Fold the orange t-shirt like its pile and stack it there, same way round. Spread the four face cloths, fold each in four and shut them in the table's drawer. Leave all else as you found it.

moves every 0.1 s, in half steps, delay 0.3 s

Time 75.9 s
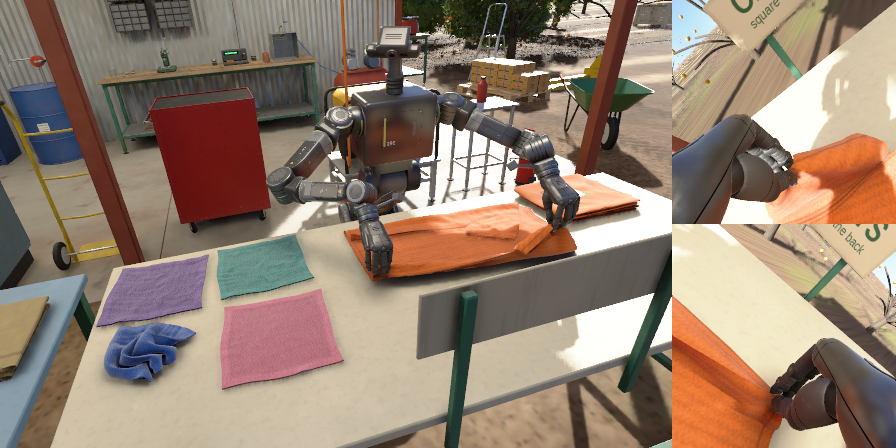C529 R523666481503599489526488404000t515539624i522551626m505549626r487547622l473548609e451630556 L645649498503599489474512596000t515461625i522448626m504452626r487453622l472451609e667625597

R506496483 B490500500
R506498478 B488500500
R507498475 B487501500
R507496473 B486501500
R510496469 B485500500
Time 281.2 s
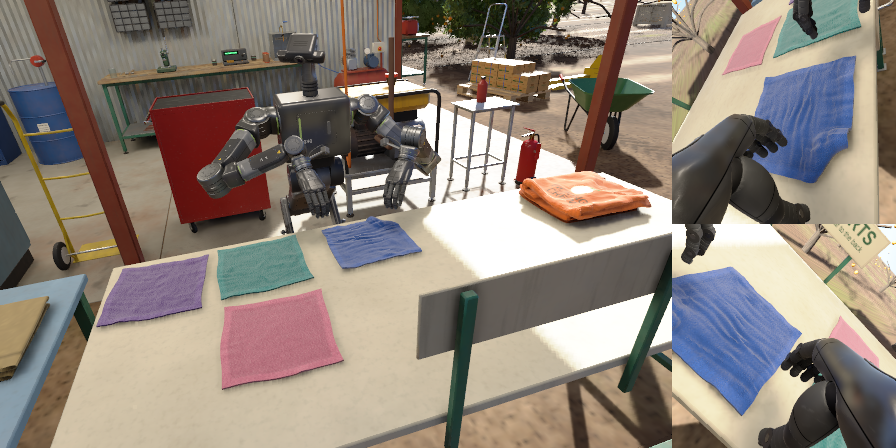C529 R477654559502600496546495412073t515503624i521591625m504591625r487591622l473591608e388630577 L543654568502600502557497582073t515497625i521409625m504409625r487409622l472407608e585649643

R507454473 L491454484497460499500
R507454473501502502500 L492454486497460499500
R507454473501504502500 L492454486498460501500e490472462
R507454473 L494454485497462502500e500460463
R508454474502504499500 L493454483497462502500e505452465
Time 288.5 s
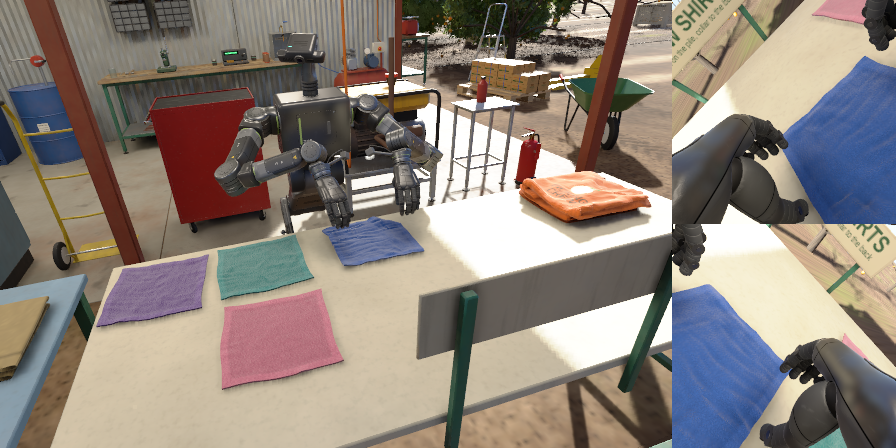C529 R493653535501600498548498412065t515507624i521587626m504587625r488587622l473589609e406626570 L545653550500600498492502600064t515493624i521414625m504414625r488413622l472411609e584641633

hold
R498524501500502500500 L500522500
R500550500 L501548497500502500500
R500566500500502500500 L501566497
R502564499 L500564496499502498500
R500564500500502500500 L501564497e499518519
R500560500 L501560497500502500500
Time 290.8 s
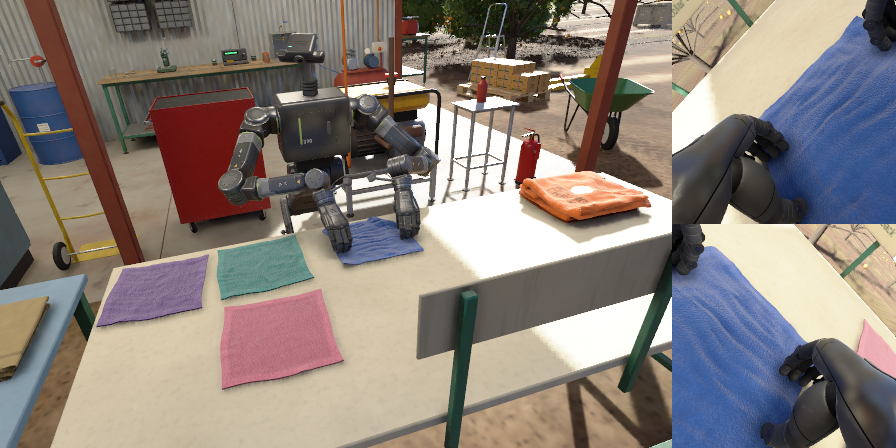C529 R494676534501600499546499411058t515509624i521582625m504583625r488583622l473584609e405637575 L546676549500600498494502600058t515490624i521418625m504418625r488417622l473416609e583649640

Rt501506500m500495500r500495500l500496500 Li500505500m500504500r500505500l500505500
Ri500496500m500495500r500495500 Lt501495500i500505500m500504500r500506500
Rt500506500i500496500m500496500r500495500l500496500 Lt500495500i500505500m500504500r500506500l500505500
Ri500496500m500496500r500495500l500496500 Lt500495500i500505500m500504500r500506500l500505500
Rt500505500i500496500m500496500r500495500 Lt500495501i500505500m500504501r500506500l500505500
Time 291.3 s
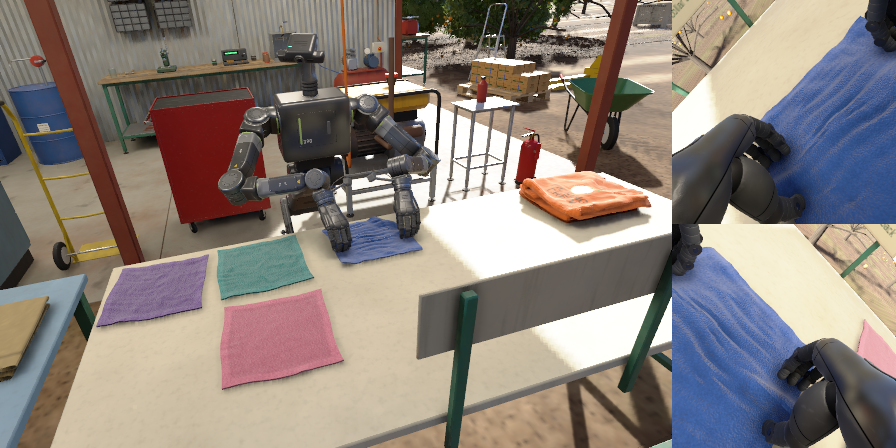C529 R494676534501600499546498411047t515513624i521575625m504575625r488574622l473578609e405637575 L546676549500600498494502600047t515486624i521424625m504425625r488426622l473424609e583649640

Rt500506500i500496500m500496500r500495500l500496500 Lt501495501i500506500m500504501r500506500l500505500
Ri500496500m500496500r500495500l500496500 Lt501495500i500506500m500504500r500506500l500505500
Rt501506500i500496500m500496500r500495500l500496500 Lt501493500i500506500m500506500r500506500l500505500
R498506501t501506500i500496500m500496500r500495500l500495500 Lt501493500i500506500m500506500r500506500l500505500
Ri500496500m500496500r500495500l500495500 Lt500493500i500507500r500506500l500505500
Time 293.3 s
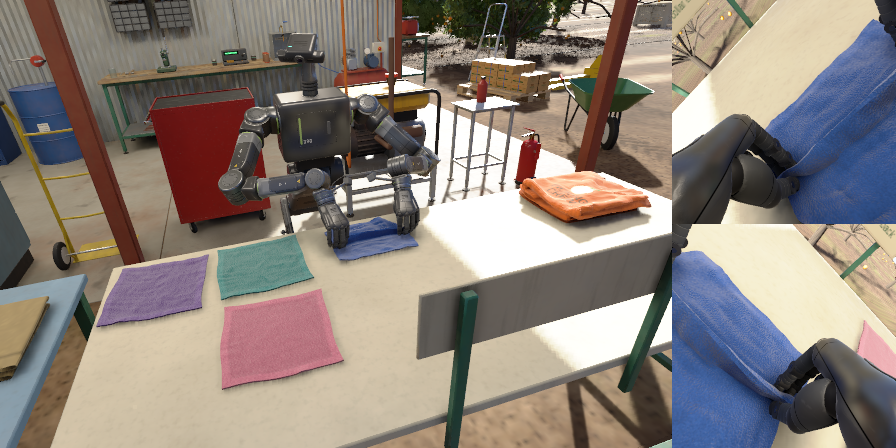C529 R494675534501600498547498411004t514533625i521552626m504552626r488547622l472549610e405637575 L546675549500600498494502600003t515467625i521449626m504448626r488453622l472451609e583649640

Rt506544478i497477489m501490493
Rt507546474i498475487m501488493
R496508500500502500500i497475487m501487493
L498508501500500500500
hold
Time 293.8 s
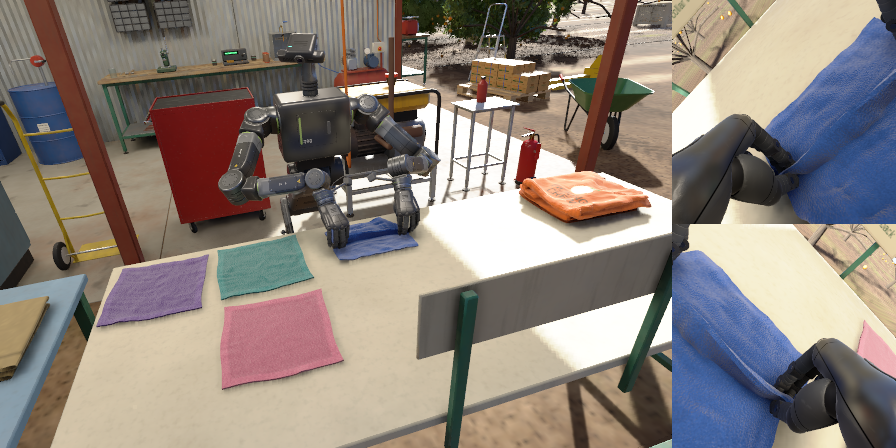C529 R494675534501600498546498411002t514535625i522552626m503552625r488547622l472549610e405638575 L546675549500600498494502600001t516464625i522448626m508448626r488453622l472451609e583649640

hold
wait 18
R499498503e498492497 L499498503
R499488503 L499488503
R498480501 L500480500
R498474501 L500474500
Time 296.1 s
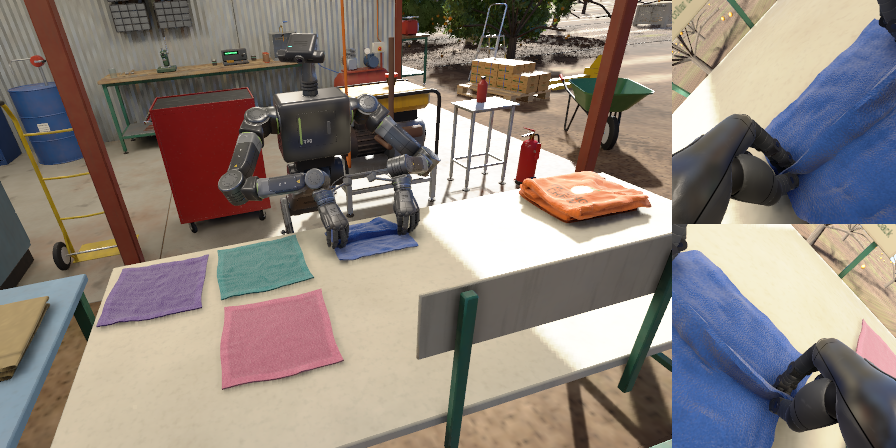C529 R494675534501600498546498411001t516536625i522552626m509552626r488547622l472549610e405637575 L546675549500600498494502600001t516464625i522448626m508448626r488453622l472451609e583649640

R499470503 L498470504
R499472503 L498472504
R499472503 L498474501
R499470503 L498472501
R499456503 L498456504
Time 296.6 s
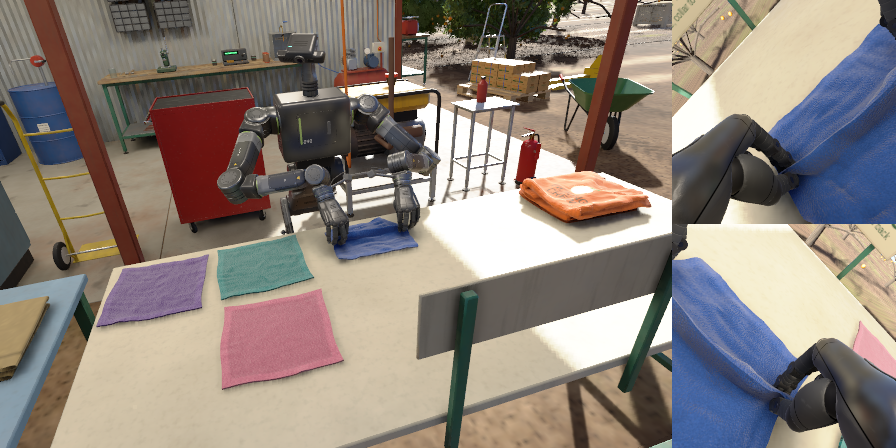C529 R494671534501600498546498411001t516536625i522552626m509552626r488547622l472549610e405635574 L546671549500600498494502600001t516464625i522448626m508448626r488453622l472451609e583647639

R499440505497500499500 L498438504497500499500
R497430506 L499428505
R498428508497500499500 L499428505497502499500
R497430506e504464486 L497430506
R498430508497500499500e504462486 L499430505
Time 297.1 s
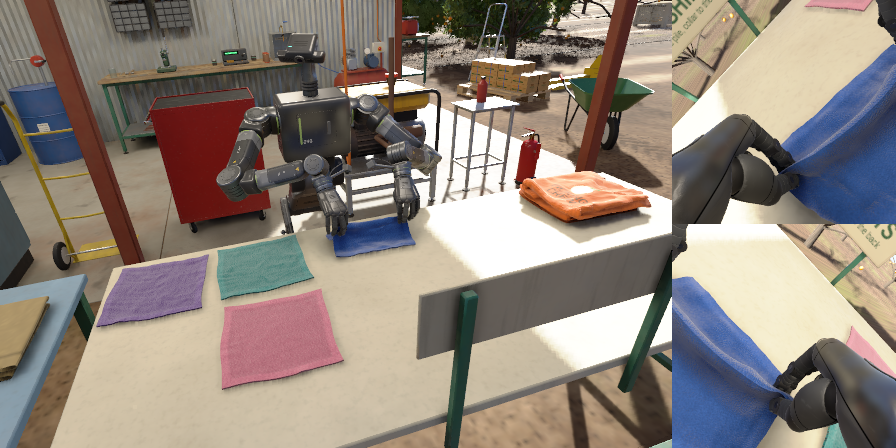C529 R494660535501600497546497411001t516536625i522552626m509552626r488547622l472549610e406630572 L546660549500600497494503600001t516464625i522448626m508448626r488453622l472451609e584643635

R497428506 L499428505497500499500
R497432506499500498500 L499434505
R499456505 L498454504
R499482503
R499498503500500500500
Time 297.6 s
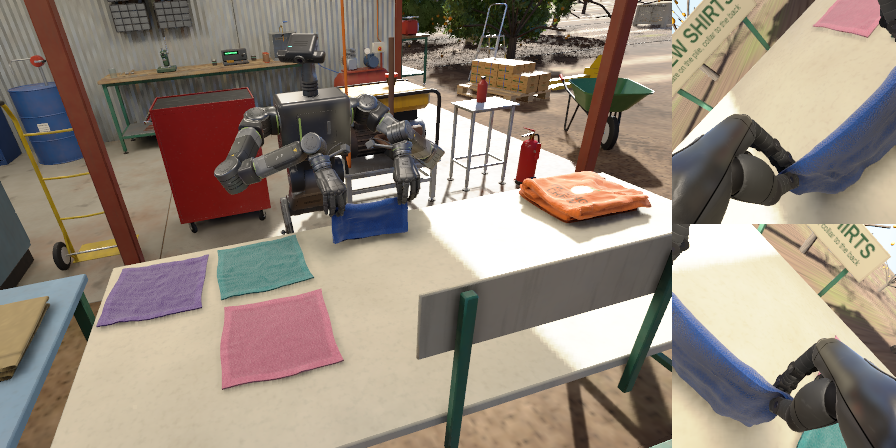C529 R493643536502600495545495411001t516536625i522552626m509552626r488547622l472549610e407621569 L545643550500600495495505600001t516464625i522448626m508448626r488453622l472451609e585636630

R498498501
hold
hold
hold
R499498503
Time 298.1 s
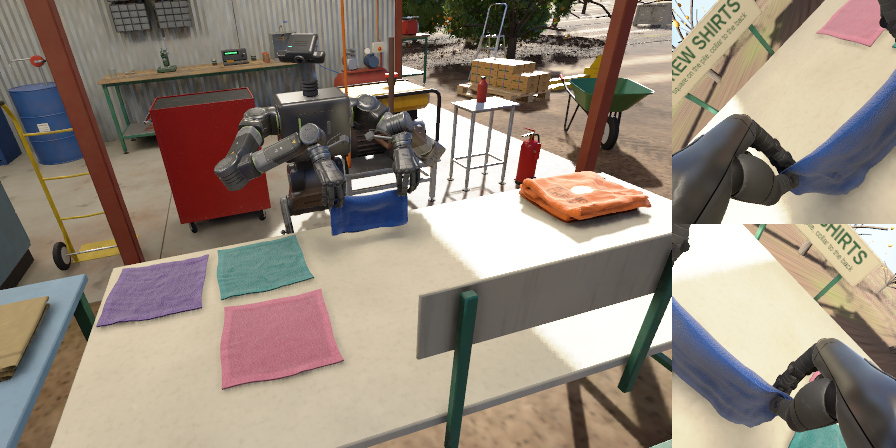C529 R493639536502600495545495411001t516536625i522552626m509552626r488547622l472549610e407621569 L545639550500600495495505600001t516464625i522448626m508448626r488453622l472451609e585635629

hold
hold
hold
hold
hold
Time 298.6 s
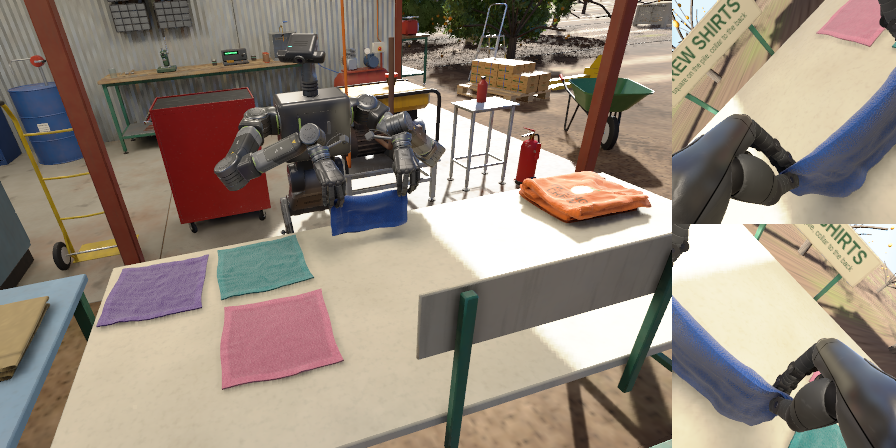C529 R493639536502600495545495411001t516536625i522552626m509552626r488547622l472549610e407621569 L545639550500600495495505600001t516464625i522448626m508448626r488453622l472451609e585635629

hold
hold
hold
hold
hold
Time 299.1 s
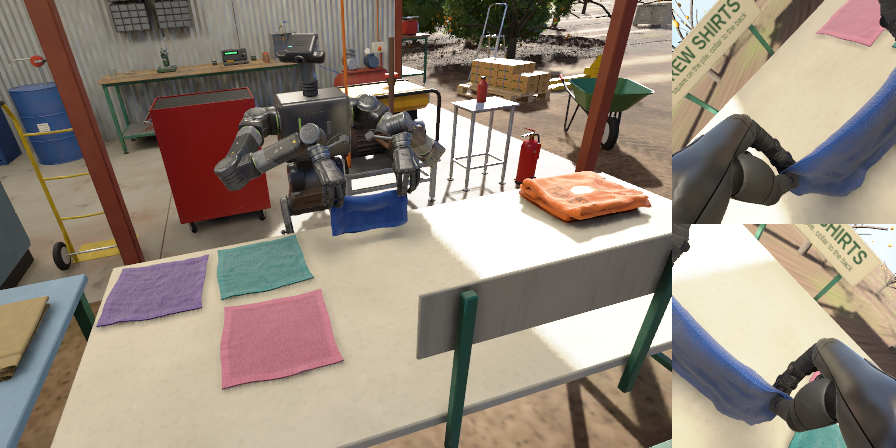C529 R493639536502600495545495411001t516536625i522552626m509552626r488547622l472549610e407621569 L545639550500600495495505600001t516464625i522448626m508448626r488453622l472451609e585635629

hold
hold
hold
hold
hold
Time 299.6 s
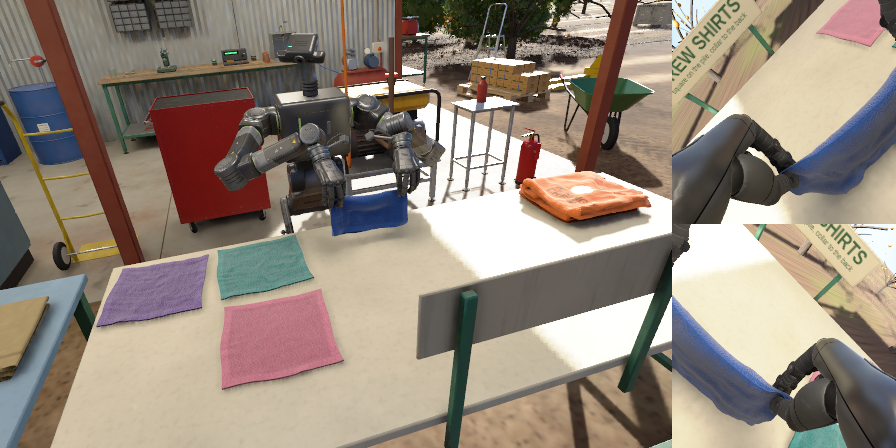C529 R493639536502600495545495411001t516536625i522552626m509552626r488547622l472549610e407621569 L545640550500600495495505600001t516464625i522448626m508448626r488453622l472451609e585635629

hold
hold
hold
hold
hold
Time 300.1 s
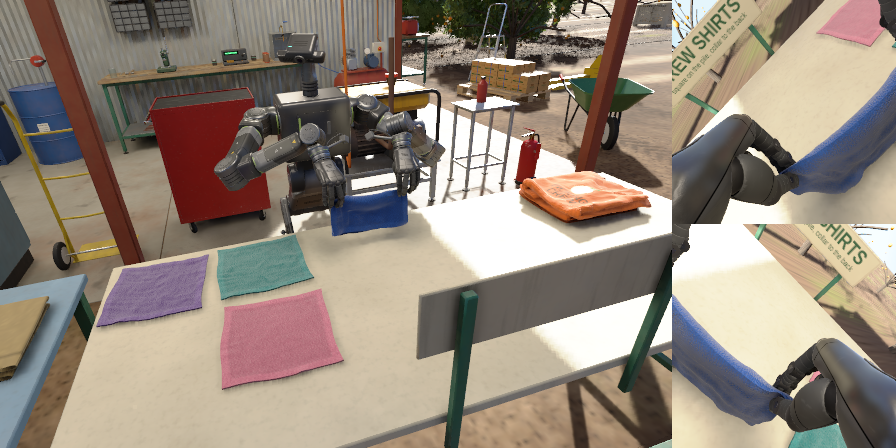C529 R493639536502600495545495411001t516536625i522552626m509552626r488547622l472549610e407621569 L545640550500600495495505600001t516464625i522448626m508448626r488453622l472451609e585635629

hold
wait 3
R483498523502500499500 L483500523501500502500
R467500547503500498500 L469502546503500505500
R456502560506502499500 L458502559503502505500
R456502560508500498500 L458500559505502504500
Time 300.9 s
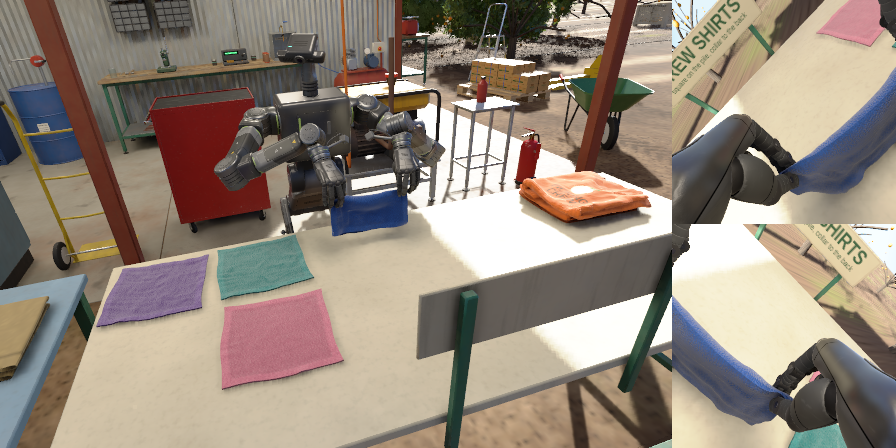C529 R493639538502600496545495411001t516536625i522552626m509552626r488547622l472549610e406621569 L545640551500600495495505600001t516464625i522448626m508448626r488453622l472451609e585635629

R457504557508500498500 L458502559506500506500
R457506557508500498500 L460504558506500506500e500504504
R458504559508500498500e458504515 L460504558506500506500e513488506
R458502559508500498500e458502515 L460502558505502504500e523472508
R458502559508500498500e461502516 L460502558506502506500e520470507
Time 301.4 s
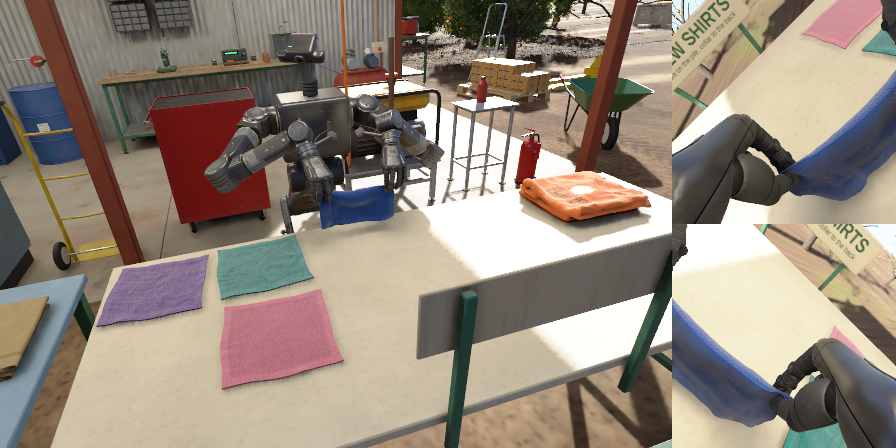C529 R482641552505600501545499411001t516536625i522552626m509552626r488547622l472549610e396624572 L534641566495600499495501600001t516464625i522448626m508448626r488453622l472451609e585639632

R461504557506500499500 L460504555506502506500e515474503
R468508544507500500500 L468506544506500503500t506453473i496527486m497514493e511478498
R476512530 L476510530505500501500e505484497
R481514523506500503500 L482512522507500500500e504486495
R485514518 L483514519e505486497
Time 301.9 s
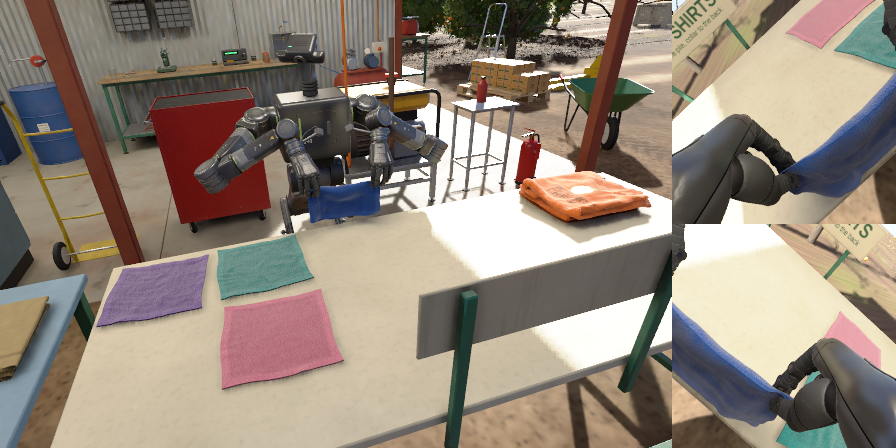C529 R472642566506600506545503411001t516536625i522552626m509552626r488547622l472549610e386625576 L524642579491600503496497600001t516464625i522448626m507448626r488453622l472451609e589632633

R493516500504500502500 L493516500504500500500i496528485m501514492e503490498
R502520480504500502500 L502520480504500500500e501500502
R506524466504500502500 L508524465505500501500e498506501
R510524464504500502500 L510524464
R509524463503500501500 L509524463503500501500
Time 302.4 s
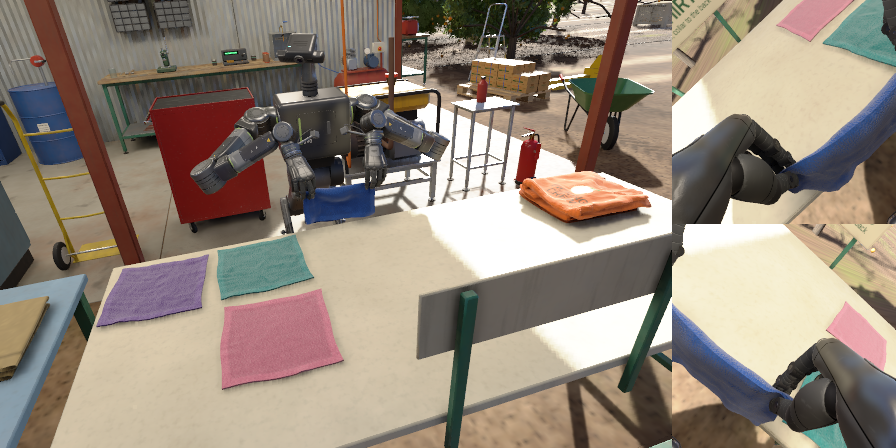C529 R470646568505599510544507411001t516536625i522552626m509552626r488547622l472549610e383626578 L522646581491599507496493600000t516463625i522448626m505448626r488453622l472451609e590630632

R510522464503500501500 L510524464
R510526462503500501500 L510528462504500500500
R513532458505500501500 L510532457504500500500
R511536455506500503500 L511534455507500500500
R511536455 L511536455
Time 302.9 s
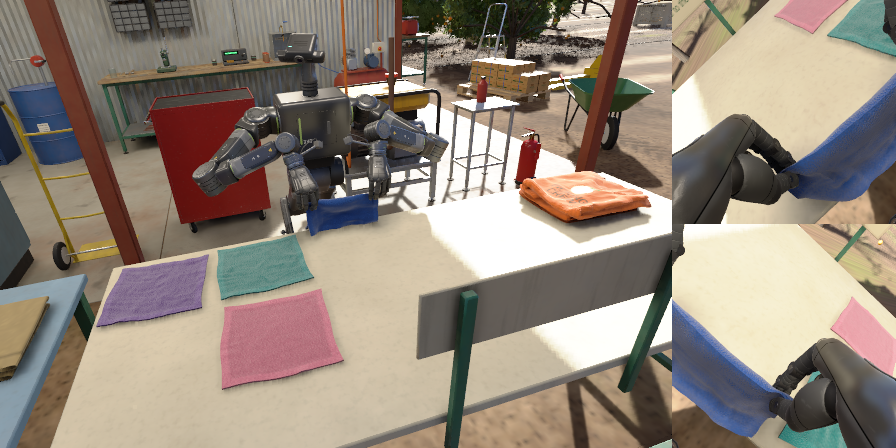C529 R472652559503599513544511411001t516536625i522552626m509552626r488547622l472549610e385629578 L524653572491599510496490599000t516463625i522448626m506448626r488453622l472451609e589632632

R511534455504500502500 L511536455504500500500e482518489
R512534456504500502500 L512536456504500500500e479520487
R511536455506500503500 L512536456507500500500
R512536456 L512534456
R509528463505500501500 L509528463504500500500
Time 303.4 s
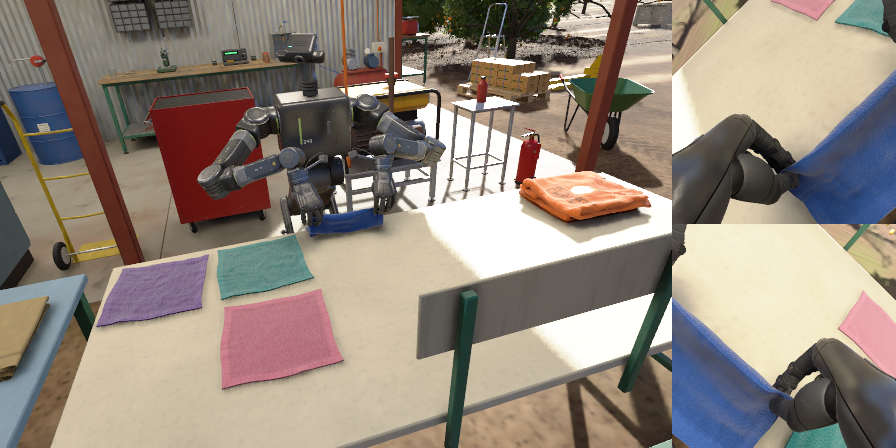C529 R475661547501598518544516412001t516536625i522552626m509552626r488547622l472549610e389631578 L527662561491598515496484599000t516463625i522448626m506448626r488453622l472451609e586635630

R508520470505500501500 L506520471504500500500
R507516475506502503500 L506516474507500500500
R507516475505500504500 L507516475507500500500
R507516475505500504500 L507518475506498499500
R507516475504500502500 L505516476504498500500
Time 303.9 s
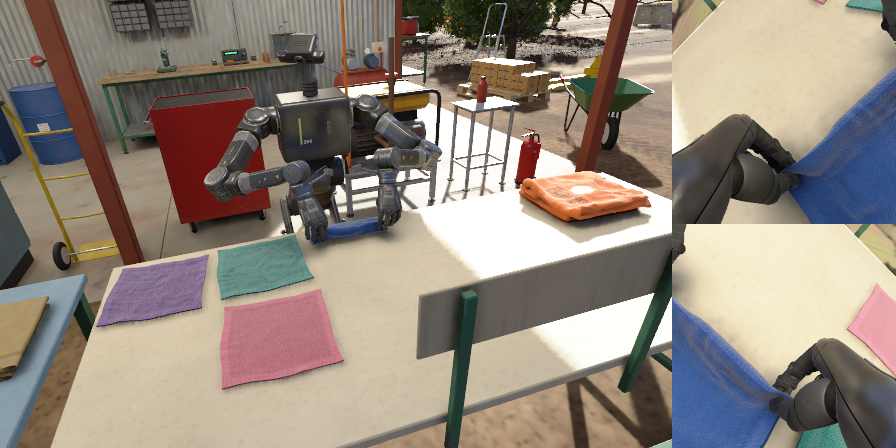C529 R477670537498597524543522413001t516536625i522552626m509552626r488547622l472549610e395633576 L529670550490597522496478597000t516463625i522448626m506448626r488453622l472451609e580637625

R504510486 L503510485
L501502495
R499498503
hold
hold
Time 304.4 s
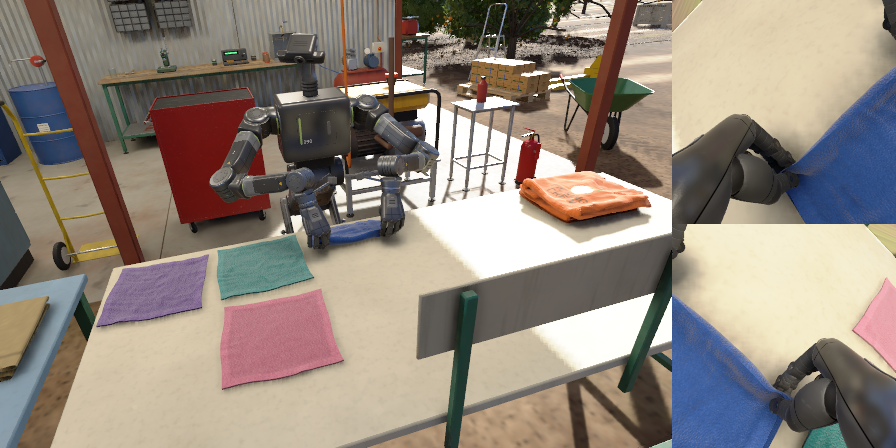C529 R479673532496596527543526413001t516536625i522552626m509552626r488547622l472549610e399633575 L531673546490596525496474597000t516463625i522448626m506448626r488453622l472451609e577637622

R501498497499500498500t505543475i497476487m496487493 L500498500497500499500t505455474i496527486m499513493r500499500l500499500
R500496496496500498500t503527488i498491495m496497497r499510502l497510502 L501496497t503472487i498512495m499501498r499490501l496490502
R501496495495500499500t500495499i500516501m497516501r498527502l498526502 L502496496496500500500t500505499i499485501m498483500r498472502l497477503
R502494496495500499500t499473500i501534500m498530501r499538501l499533500 L501494495493500500500t499529500i499471500m499471500r498467500l500466500
R502496496495500499500t500466500i500528499m498531499r500528498l503526498 L502496496493500500500t500535500i499470499m499468499r500471499
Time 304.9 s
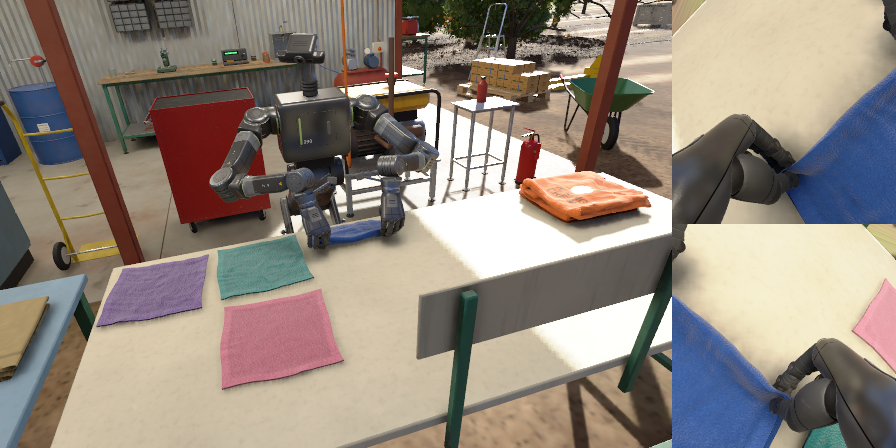C529 R479673532497597526543524413002t515536624i521552626m508552625r487549622l471551610e399634575 L531673545490597524495476597001t516463625i522447626m505447626r487451622l471449610e578637622

R501494495494500497500t500473500i499522498m498520499r502513498l502516498 L501496495493500500500t500529499i500477498m500479499r502484498l502485498
R500496496495500496500t500490500i499508499m498509499r501505498l502508498 L501496495t500510498m500491499r502492499l502492498
R500496496495500496500t500499500i500503500l501504499 L500496496496500500500t500501499i500497499m500499500
R500496496495500499500m500501500 L500496496493500500500
R501496495495500499500 L502496496493500500500t500499501
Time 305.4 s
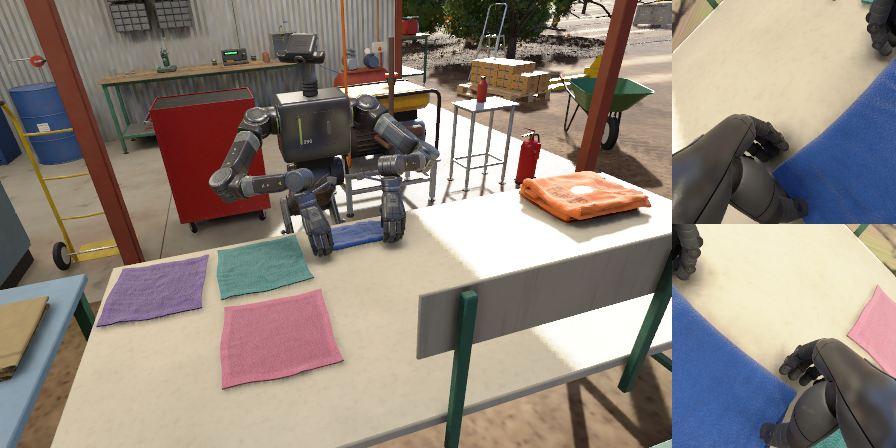C529 R479672530499598521543520412064t515507624i521585625m504585625r487585622l471587610e399634575 L531673544490598519495480598065t515494624i521415626m504413625r487415622l471415610e578637623

R501496495494500497500 L502496496493500500500
R501494495494500497500 L503494494493500500500
R502488487491500496500 L504488486491500501500
R504482479488500495500 L506480478488500500500
R506478474487500494500e498490497 L507478475486500499500
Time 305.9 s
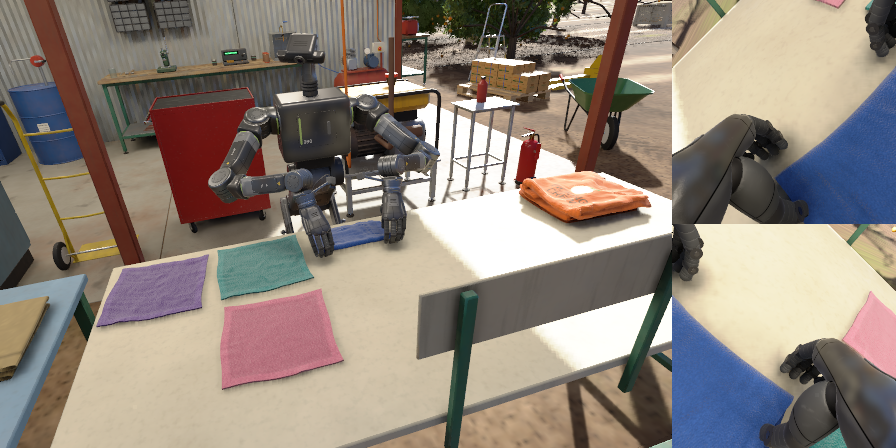C529 R480672528501599516544514411065t515507624i521587625m504587625r487587622l472589609e397634576 L532672542491599514495486599064t515493625i521414625m504413625r488413622l472411609e579638624

R506472478487500494500 L505474481486500499500
R498448504490500494500 L500448504488500500500
R490420536492500498500 L494418534492500498500
R486402552 L489402553e525464504
R486398556496500500500 L486400556496500498500
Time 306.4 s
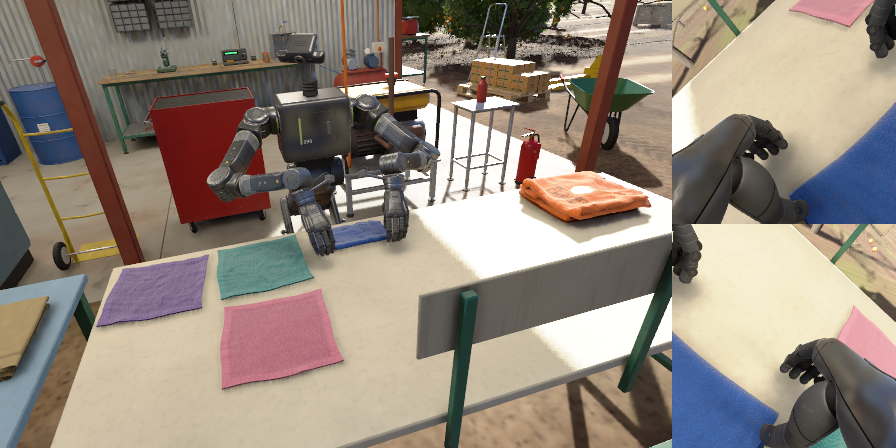C529 R481667523506600507544504411065t515507624i521587625m504587625r487587622l472589609e397633575 L533668537491600504495495600064t515493625i521414625m504413625r488413622l472411609e579637623

R485400555497500502500 L488400555496500498500
R485402555497500502500 L488402555498500497500
R485400555497500502500 L488400555498500497500
R486406552496500500500e496452489 L488406551498502497500
R490436536 L492436535
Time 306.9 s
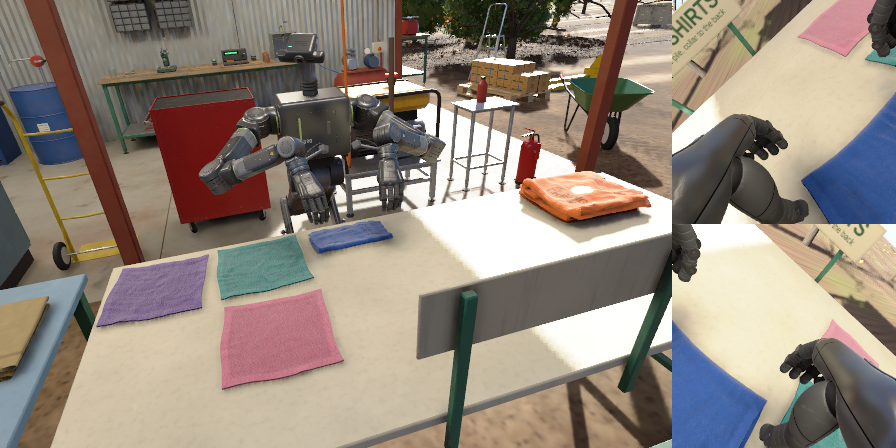C529 R477642536506600502544499410065t515507624i521587625m504587625r487587622l472589609e392624573 L530642550494600499495501600064t515493625i521414625m504413625r488413622l472411609e585628624

hold
L499496503
hold
hold
hold
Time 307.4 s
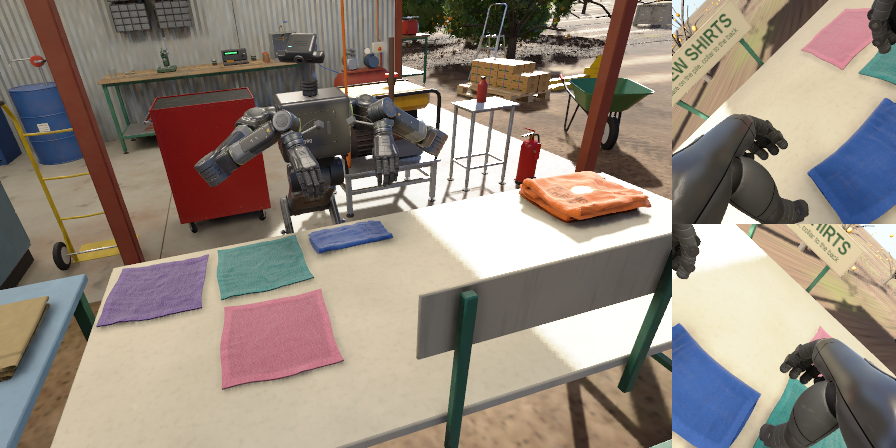C529 R475629543506600500544497410065t515507624i521587625m504587625r487587622l472589609e391617572 L529629557495600498496502600064t515493625i521414625m504413625r488413622l472411609e585622622

hold
R499496503 L499498503
L499498503
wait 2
B500497500
B500490500
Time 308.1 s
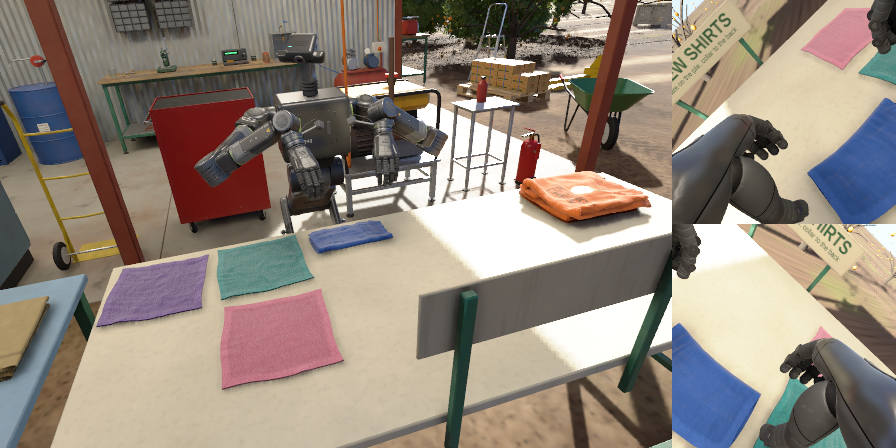C529 R475629543506600500544498410065t515507624i521587625m504587625r487587622l472589609e391617572 L529629557495600498496502600064t515493625i521414625m504413625r488413622l472411609e585622622

B500479500
R494498501 B500468499
L488496500 B500458499
B500449499
B500442499
B500439499
